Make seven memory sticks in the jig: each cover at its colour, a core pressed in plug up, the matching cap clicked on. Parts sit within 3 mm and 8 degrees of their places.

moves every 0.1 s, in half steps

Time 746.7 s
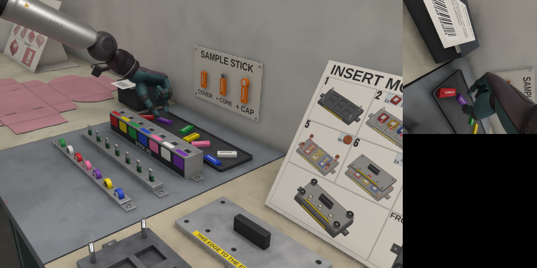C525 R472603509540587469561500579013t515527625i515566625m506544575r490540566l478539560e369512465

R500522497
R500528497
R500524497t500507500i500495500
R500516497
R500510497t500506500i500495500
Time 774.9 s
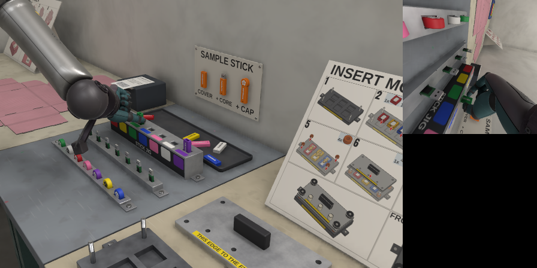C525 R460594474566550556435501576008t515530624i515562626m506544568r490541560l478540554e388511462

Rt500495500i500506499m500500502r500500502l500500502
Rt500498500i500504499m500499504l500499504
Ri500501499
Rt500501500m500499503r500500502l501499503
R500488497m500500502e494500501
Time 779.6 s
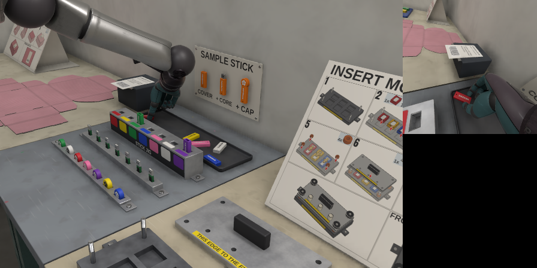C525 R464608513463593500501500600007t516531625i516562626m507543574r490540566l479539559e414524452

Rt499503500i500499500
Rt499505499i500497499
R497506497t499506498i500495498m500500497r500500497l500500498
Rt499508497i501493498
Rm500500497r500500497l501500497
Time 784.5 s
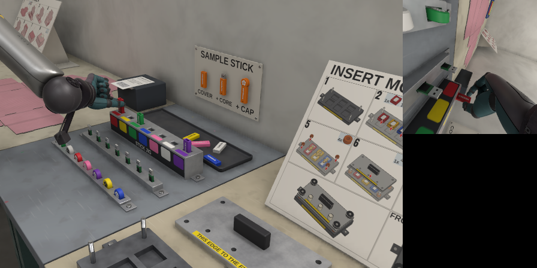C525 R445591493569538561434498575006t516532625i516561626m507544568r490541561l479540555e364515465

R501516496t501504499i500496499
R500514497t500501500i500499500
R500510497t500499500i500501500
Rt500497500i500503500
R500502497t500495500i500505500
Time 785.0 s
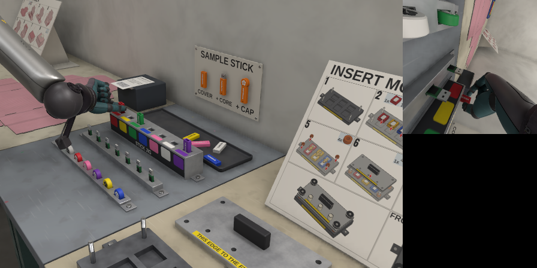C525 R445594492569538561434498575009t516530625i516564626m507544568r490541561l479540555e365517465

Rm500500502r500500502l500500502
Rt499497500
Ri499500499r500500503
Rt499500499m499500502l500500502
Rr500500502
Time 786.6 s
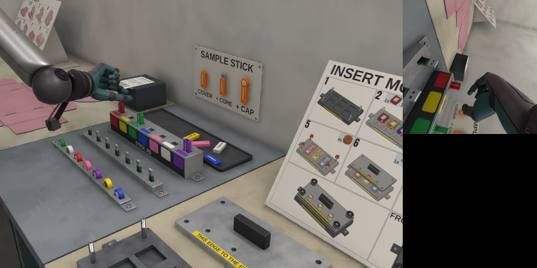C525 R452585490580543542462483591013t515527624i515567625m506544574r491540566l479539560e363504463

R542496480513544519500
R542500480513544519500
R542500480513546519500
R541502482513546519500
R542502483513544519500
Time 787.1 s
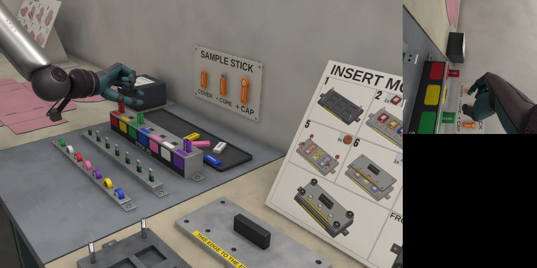C525 R461585485584551519495471596013t515527624i515567625m506544574r491540566l479539560e366498461

R544504482513544519500
R544504482513544519500
R544506482513544519500
R542506483512544517500
R544506482512544517500
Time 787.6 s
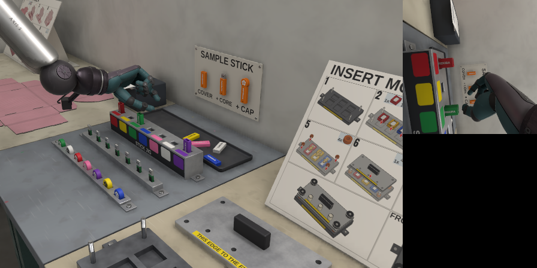C525 R471587481579561498529465589013t515527624i515567625m506544574r491540566l479539560e369494460

R544506482514544517500
R545506480514546517500
R544508482513546519500
R544508482513544519500
R544508482513544519500e493536512
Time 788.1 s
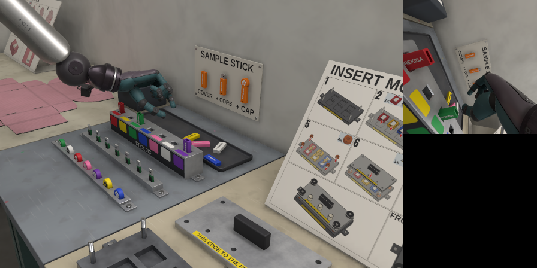C525 R480589477567572481560463571013t515527624i515567625m506544574r491540566l479539560e371495460

R544508482513542516500e484548516
R537508484511536515500e475558518
R531506487510532513500e479558516
R531504487510530513500e502536510
R533506488510530513500e549488494
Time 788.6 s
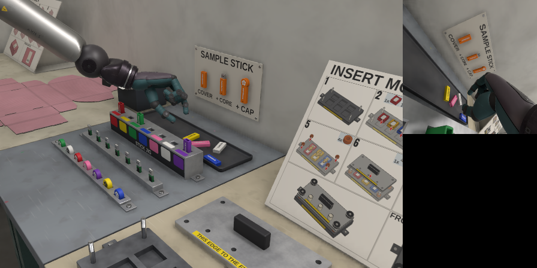C525 R487591474553580471580466550013t515527624i515567625m506544574r491540566l479539560e368504463

R534510487510532513500e594448477
R539510481511538515500
R542510478512542517500
R545510477513544519500
R543510479513544519500
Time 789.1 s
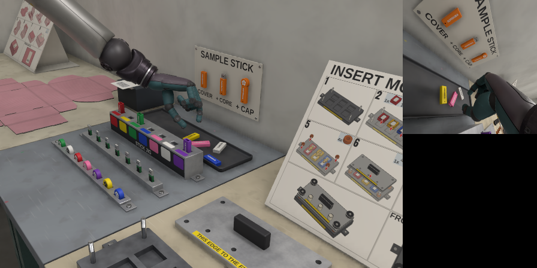C525 R495594470534588466593472523013t515527624i515567625m506544574r491540566l479539560e391493456

R543512479513544519500
R545512477513544519500
R546514476513544519500
R546516476515544520500
R545516477515544520500e580540463
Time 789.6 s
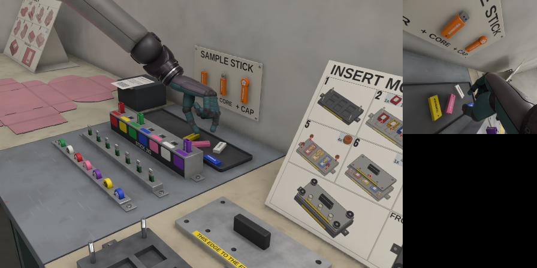C525 R503598466511594467598485490013t515527624i515567625m506544574r491540566l479539560e412494446

R545518477513544519500
R541522479513544519500e574558460
R538524479513542519500e577564454
R530518483511534515500e563554459
R519512487e541538472
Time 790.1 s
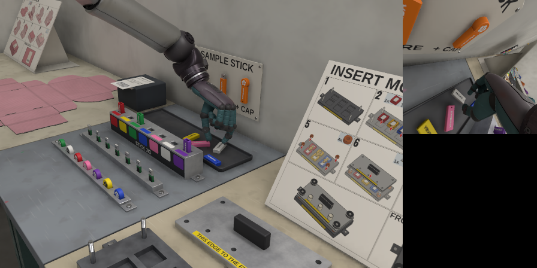C525 R510602463491596475592499461013t515527624i515567625m506544574r491540566l479539560e427505438

R508504494503510503500
hold
hold
hold
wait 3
R497510497
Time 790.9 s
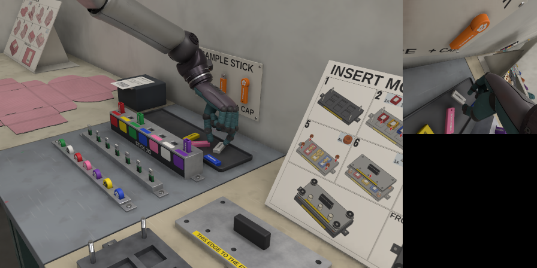C525 R511603463490597476591500459013t515527624i515567625m506544574r491540566l479539560e430507436

R498522496
R498528496
R500524497t500504500i500496500
R498516499
R498510499i500496500
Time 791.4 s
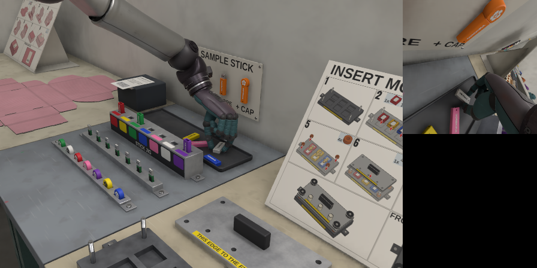C525 R511608463490597476591499459009t515530624i515564625m506544574r491540566l479539560e430510436

Rt500503500i500495500
R498504499t500503500
Rt500503500i501495500
Rt500501500i500497499
Rt501504499i501494498m500500497r499501498l500500498
Rr500500497l500500497
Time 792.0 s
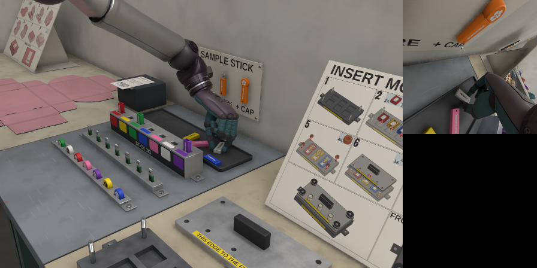C525 R511608463490597476591499459006t515531624i515561626m506544574r490540565l479539559e430511437

R497502497t501506498i501493498m500500497
R497498497t501506499m500500497r500500497l501500497
R497494497502492501500m500500497r500500497
R498490496502478501500m500500497l500501498
R499486492500466500500t501505499i501494499m500500497r500501498
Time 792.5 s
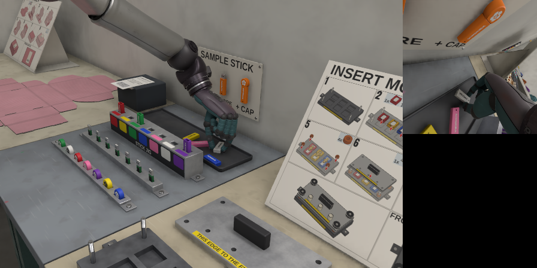C525 R511607463491597476593500463006t515532624i515561625m507544569r490540561l479539555e430508436

R499488489500460500500t501505499i501496499l500501499
R500492484500456500500
R501496483500456500500m500500501r499501500e496456486
R501500483500456500500i500495499e495462488
R501502483500456500500e496468489
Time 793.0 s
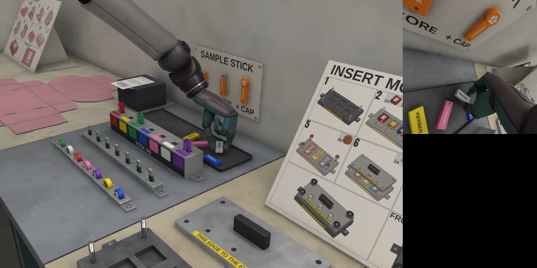C525 R512606460498597474600500492006t515532625i516561626m507544568r490541560l479540554e429498434

R500502484500464500500
R500500490502474501500
R499504494t500502499i500497499
R500506497t500501500i500501500
R498508499t500498500i500502500
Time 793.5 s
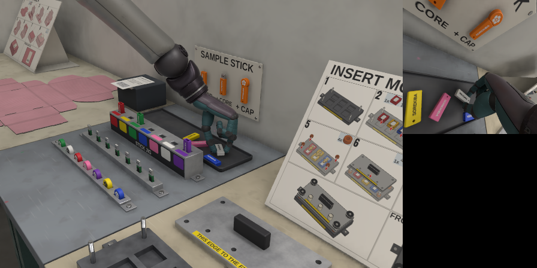C525 R512607458502597474600500510007t515531624i515561626m507544568r490541560l479540554e429495432

Rt500496500i499504500
Rt500494500i499506500m500500501r500500502l500500501
Rt500497500m500499503l500499502
R500500497i500506500m500499504r500500503l500499504
hold
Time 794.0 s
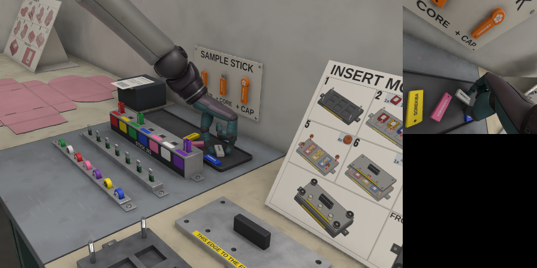C525 R512608459502597474600500510014t515526625i515566626m507543571r490541562l478539556e429495432

R500500500498500499500t500501500m499500502r500500502
R497498513486498499500i500502500m499500502r500500502l501500502
R496498527471498497500i500501500
R495498540460498495500i500499500m500500501
R494500542458498494500i500498500r500499501
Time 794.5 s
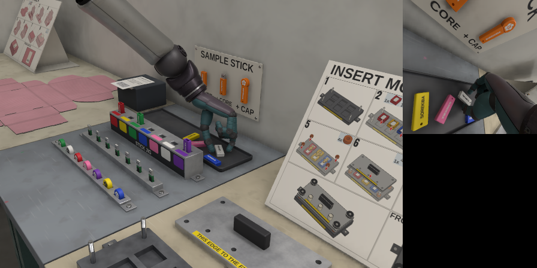C525 R512607462504593463599500511014t515527625i515569625m506543574r490541565l479539560e428500435

R493502531470500496500i500498500
R496504515t500505500i500495500r500499501
R497504503i500495500
R498504499t500505500i500495500
Rt500505500i500494500
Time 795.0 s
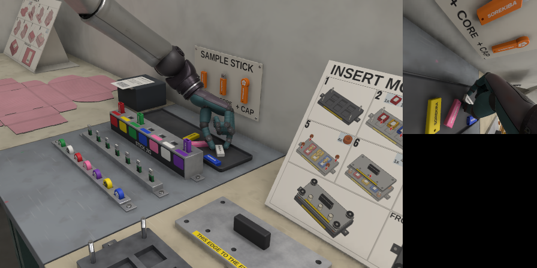C525 R511608465506587451599500511008t515531625i515565626m506543574r490540566l479539560e427508439

R500504497t500505500i500494500
Rt501503500
Rt501505498i501493498r500500499l500500499
Rt501507497i501492497m500500497r500500497l500500497
Rt501509497i501491497
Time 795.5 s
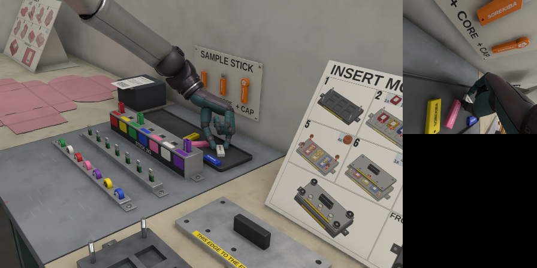C525 R511608466506587450599499511005t515533624i515563626m506543573r490540565l479539559e427508440

R495498496t501508498i502490497m500500497r500500497l501500497
R495488496m500500497r500500497l501501498
R494478495502502494500
R492472494509504479500i501492498m500500497r500501498l500501498e467470522
R486474489515508469500t501507499e444468539
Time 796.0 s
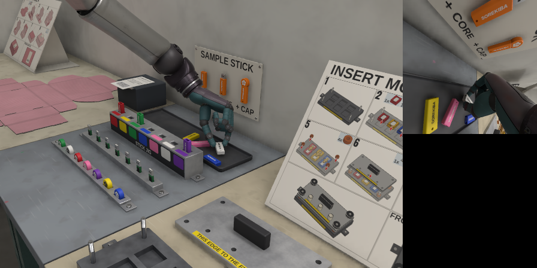C525 R511605465509587452599496510005t515533625i516562626m506544569r490540561l479540555e425505440

R482476488519510461500e432474548
R479476485523510459500i501493498
R477478484526510459500l500500501
R477478481529508462500
R477478481531508463500
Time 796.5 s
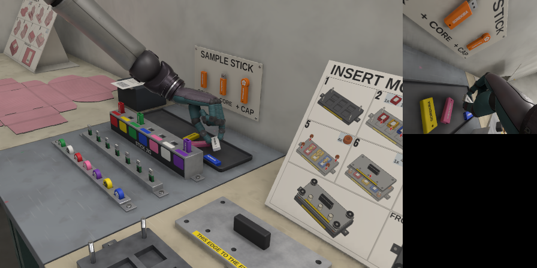C525 R508601463530589465595468500005t515533625i516561626m506544568r490541560l478540555e410500450

R475476480532506467500
R474476478535506470500e411520545
R474474476540506473500e410526543
R474476476543506476500e408532539
R472476474545506480500e412540534
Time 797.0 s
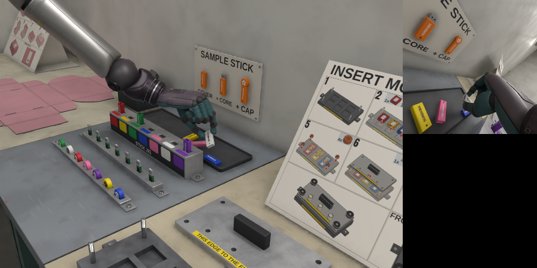C525 R503596460548586486585450486005t515533625i516561626m506544568r490541560l478540555e391504459

R472476474546506486500e413546530
R472476474546508489500e410558527
R472474474547508490500e418558521
R473476473548508493500e441528511
R473476470548510495500e487478497
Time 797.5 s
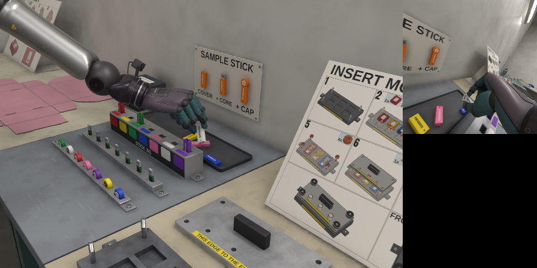C525 R498591456556582511580450466005t515533625i516561626m506544568r490541560l478540555e374514465

R473478470549510497500e523432485
R473480473550510500500e536412478
R471482476550510500500
R469484477548510501500
R471484476547512500500
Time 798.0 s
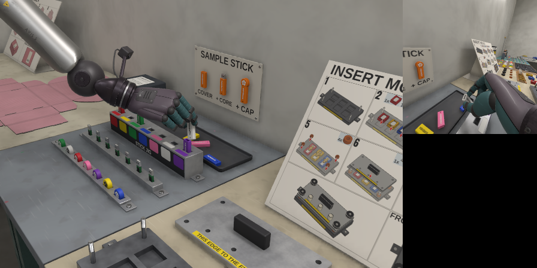C525 R492587452558574534576465445005t515533625i516561626m506544568r490541560l478540555e379499460

R471484476547514500500t502508498i500494499
R469488475547514500500
R469492475546516501500
R471502476546516501500
R474512478544518500500
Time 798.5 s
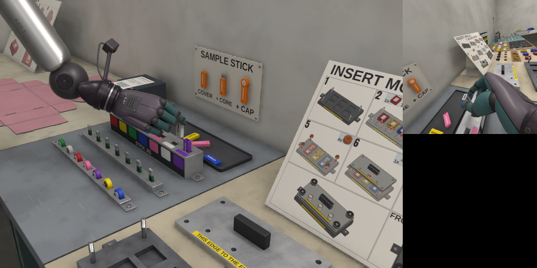C525 R486585448563560550569486429005t516533625i515562626m506544567r490541560l478540555e386488455

R480520483538516501500
R488516490526510500500
R495510493514506501500
R498502496506502499500
hold
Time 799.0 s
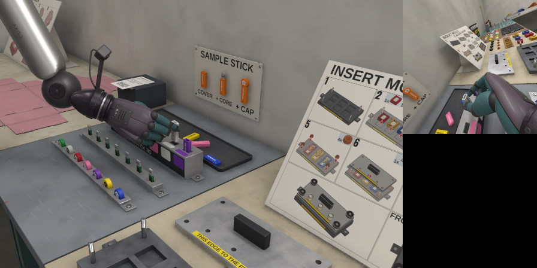C525 R484587446567550555564500423005t516533625i515562626m506544567r490541560l478540555e390488454

hold
hold
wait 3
R498500499494498495500
R497500500489498491500t500507498i501492498m500500501
R497504500489498491500
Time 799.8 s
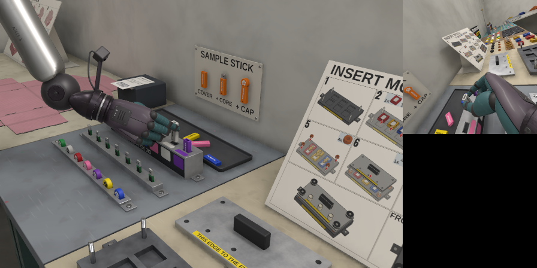C525 R483587447568550554564495424004t515533625i515562626m506544568r490541560l478540555e389489455

R498508499
R500512497
R500516497
R500516497
R500516497
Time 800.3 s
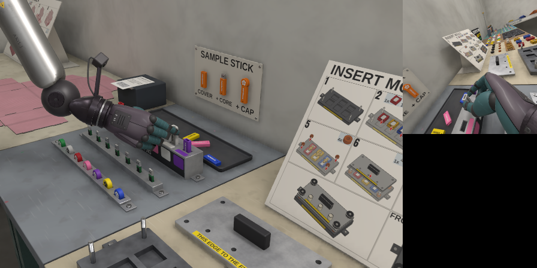C525 R483590447568550553565493424005t515533625i515562626m506544568r490541560l478540555e389493457

R500516497
R500516497t500505499i501494499
R500514497t500502500i500498500e499518507
R500512497t500499500i500501500
Rt500497500i499503500
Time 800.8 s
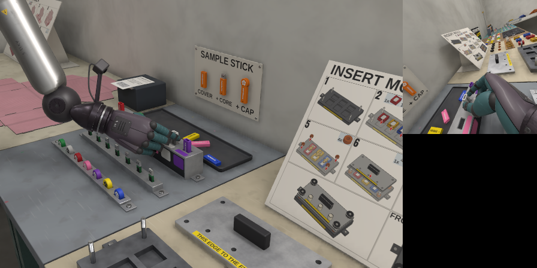C525 R483593447568550553564493424007t515532625i515563627m506544568r490541560l478540555e389497458

Rt500495499i499505499
R500500497t500493499i500506499m500500502r500500502l500500502
Rt500496499i500503499r500499504
Rm500500502r500499505
Rt500501500i500499500m500500502r500499503l500500502
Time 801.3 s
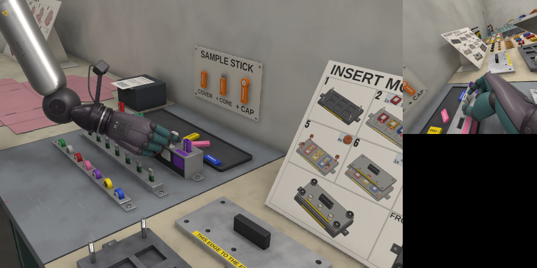C525 R483594446568550553564493424015t515526624i515568626m506544571r490540565l478540557e389497458

R500488497i500499500m500500502r500500502
R500470497m500500502
R500460500494494498500i500499500m500500502l501499502
R505466504484482494500m500500502
R508478509475472490500l501499501
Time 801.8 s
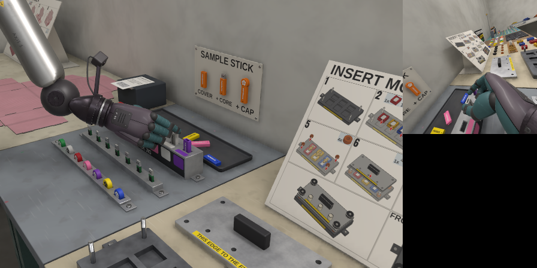C525 R484589447566551554568488428013t515527624i515567626m507543574r490540566l479539560e388493457

R511488512471468489500
R513496513468466489500
R513496513468466489500
R513498513466466488500
R513500513466466488500e498532512
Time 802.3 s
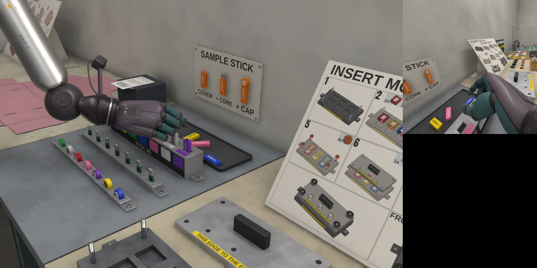C525 R486588450558559556581467452013t515527624i515567626m507543574r490540566l479539560e389498458

R511500515465466489500e501532508
R511500515465466489500e501530508
R511500515468464489500e505528507
R511502515468464489500
R513502516468466489500
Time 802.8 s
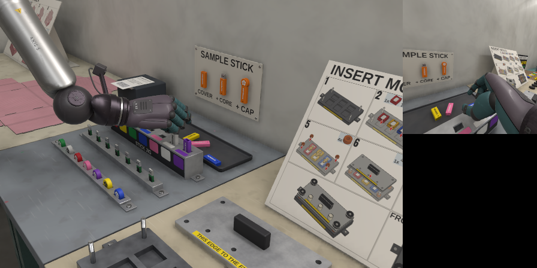C525 R488589454549569554586452483013t515527624i515567626m507543574r490540566l479539560e389504460

R513502516466466488500
R511502515466466488500
R511502515466466488500
R511502515466466488500
R511502515466466490500
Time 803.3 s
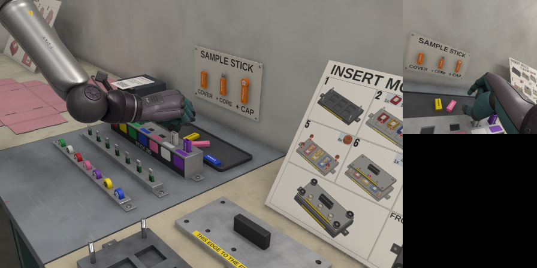C525 R490590457543577547582445517013t515527624i515567626m507543574r490540566l479539560e390509461

R511504515466466490500e505528504
R511504515468466489500
R509506515466466488500
R510506516466464488500
R510506516466464488500
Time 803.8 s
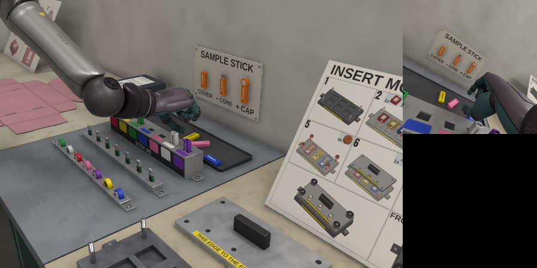C525 R492591461539584537569447549013t515527624i515567626m507543574r490540566l479539560e391514461

R511506515468466489500
R509506515468466489500
R509506515466466490500e504526501
R509508515465466489500e502534501
R509510515465466489500e506532499
